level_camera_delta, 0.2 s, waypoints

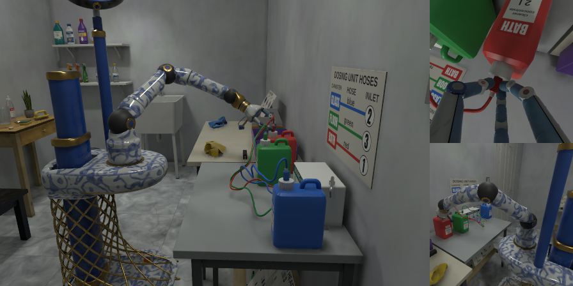R 263 317 1382, 75 54 -39, 50 -5 87, 5, tips 0 -22 143, 4 2 146, -5 3 147. Base. Camera 529, 0 27 96, 100 2 0

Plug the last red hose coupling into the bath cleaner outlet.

R500499500500500500511t500485500i503502500m498501499 B500500500
